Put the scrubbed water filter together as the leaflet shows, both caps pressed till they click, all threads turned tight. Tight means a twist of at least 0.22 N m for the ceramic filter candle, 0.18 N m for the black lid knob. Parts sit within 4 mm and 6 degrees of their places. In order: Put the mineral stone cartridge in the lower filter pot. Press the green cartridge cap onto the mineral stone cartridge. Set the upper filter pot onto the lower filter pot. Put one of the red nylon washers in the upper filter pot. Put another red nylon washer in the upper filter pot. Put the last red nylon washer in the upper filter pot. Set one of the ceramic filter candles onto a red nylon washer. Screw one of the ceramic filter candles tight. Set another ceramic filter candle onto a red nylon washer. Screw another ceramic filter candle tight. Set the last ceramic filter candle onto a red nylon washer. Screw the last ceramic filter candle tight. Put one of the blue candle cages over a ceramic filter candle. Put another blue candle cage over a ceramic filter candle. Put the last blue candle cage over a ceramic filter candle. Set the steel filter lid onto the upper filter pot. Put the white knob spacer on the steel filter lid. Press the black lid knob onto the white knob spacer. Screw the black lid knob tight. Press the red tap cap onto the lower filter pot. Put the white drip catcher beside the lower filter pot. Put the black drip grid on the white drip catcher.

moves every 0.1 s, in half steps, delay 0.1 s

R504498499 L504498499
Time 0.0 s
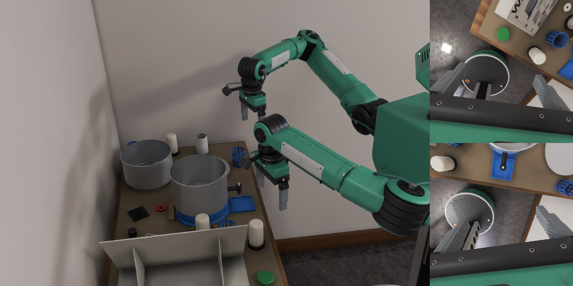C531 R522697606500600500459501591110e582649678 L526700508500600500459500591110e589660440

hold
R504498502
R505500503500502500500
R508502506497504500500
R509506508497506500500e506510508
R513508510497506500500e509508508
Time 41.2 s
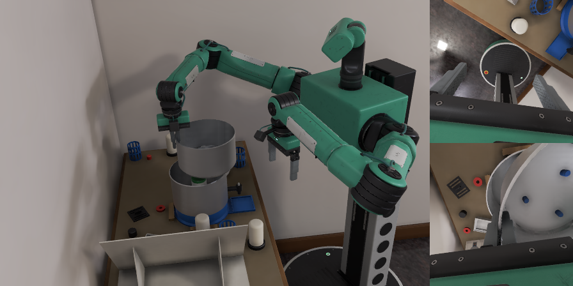C531 R451711601500600500599500515004e484656687 L539700542499600500459499591110e584662462

R463508487
R480516491e493506479
R493520498
R503518500
R504516502
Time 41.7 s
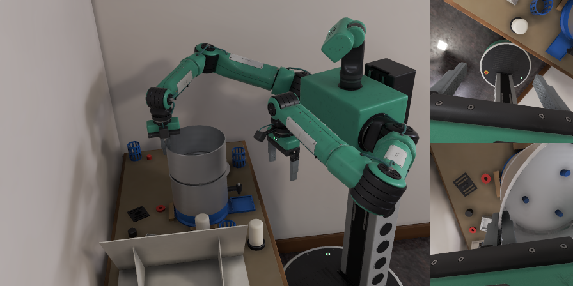C531 R444716598500600500599500515004e483658684 L538700542499600500459499591110e584662462

hold
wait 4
R504496502
R504498502
hold
hold
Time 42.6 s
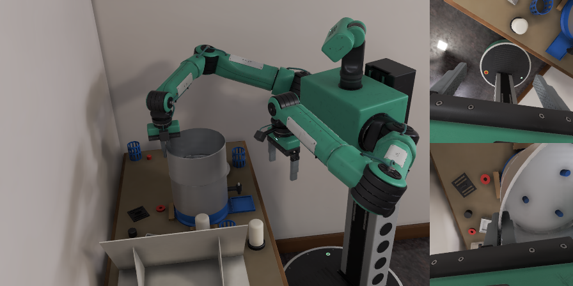C531 R444718598500600500599500515004e483659684 L539700542499600500459499591110e584662462

R504502502500500500514
hold
hold
hold
hold
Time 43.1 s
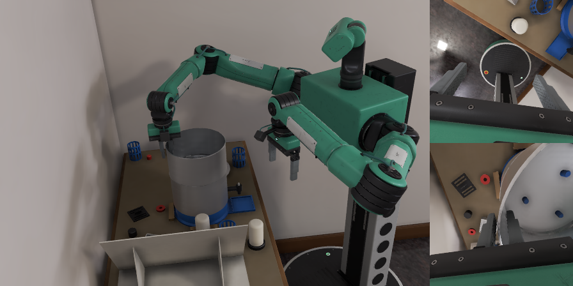C531 R444719598500600500599500515018e483659684 L539700542499600500459499591110e584662462

hold
R503474500
R503450500
R503430500500502500500
R500426500500506500500
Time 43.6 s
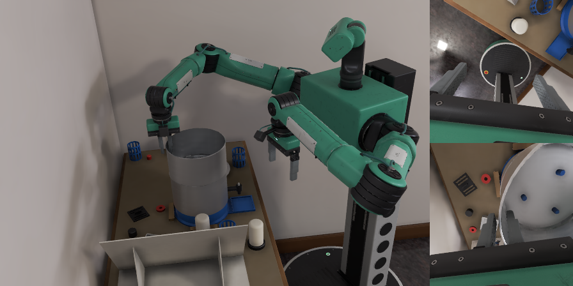C531 R444710598500600500599500514018e484656684 L539700542499600500459499591110e584662462

R482440500503516500500
R460460499503528500534
R439486499506544501500
R429512502507556499500e491504442
R433552507507570499500e487520446
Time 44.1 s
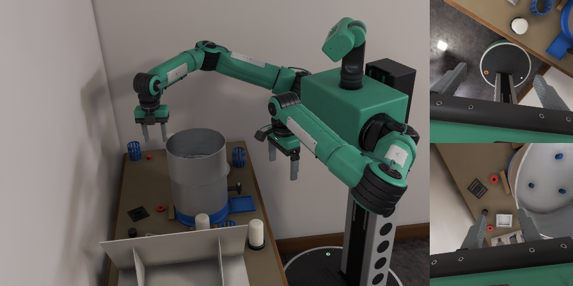C531 R432703598502600504598499482052e483653674 L539700542499600500459499591110e584662462

R445584512507584499500e483538457
R462610516507594496500e480552467
R476620518509600495500e483556473
R490624519508604494500e483558483
R500624518506604492500
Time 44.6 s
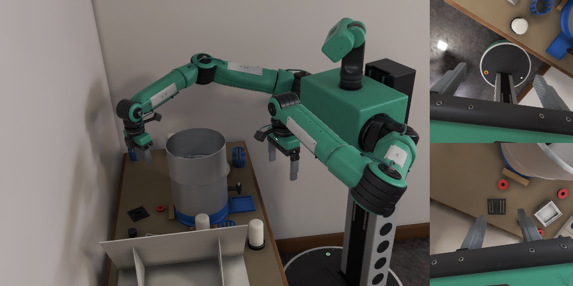C531 R422728601510599507558500419052e480662668 L539700542499600500459499591110e584662462

R510626518504602492500
R516626516501596492500
R519618513499582493500
R521604506498566494500
R518582500499540498500
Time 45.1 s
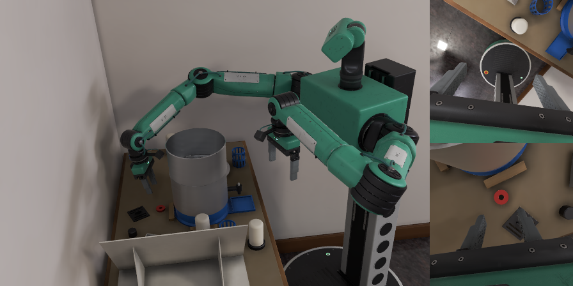C531 R425763605520598494472500404052e477681673 L539700542499600500459499591110e584662462

R516556497500516500500
R510528497
hold
hold
hold
hold
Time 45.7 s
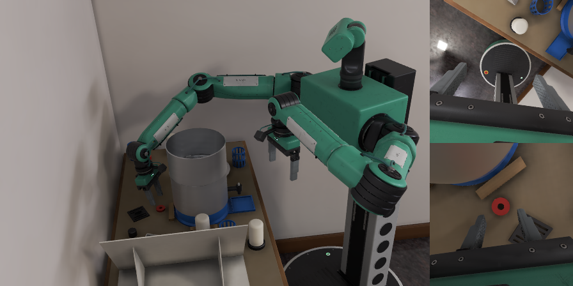C531 R427771605520598493465500406052e477684673 L539700542499600500459499591110e584662462

R501498502
hold
R501496502
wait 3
R507520499
R513542497
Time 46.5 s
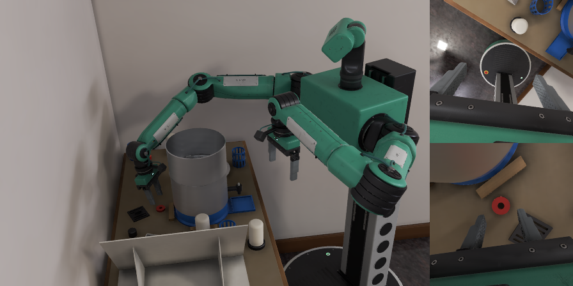C531 R427772605520598492465500406052e477685673 L539700542499600500459499591110e584662462

R515550496e497524484
R512542495
R509524498
hold
R501496502
